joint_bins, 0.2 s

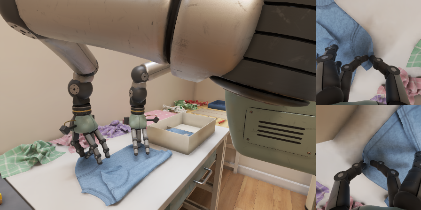R joints 101 22 -116 95 -67 10 21, 536 -111 19, -2 1 -100, -78 63 2, 8, tips 0 -15 144, 23 103 129, 0 11 146, -23 102 129. L joints 103 17 -117 80 -69 18 -12, 590 109 47, -4 -1 -100, 96 26 -4, 0, tips 0 11 145, 23 -78 145, 0 -7 147, -23 -78 145. Torso joints 648. Base. Camera 66 456 352, 54 -82 -19, -83 -55 5

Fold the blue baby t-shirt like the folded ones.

128 128 128 129 128 128 129 2 128 130 127 128 128 128 128 126 128 128 128 128 128 128 128 128 128 128 128 0 128 128 128 128 128 128 128 128 128 128 128 128 128 128 128 128
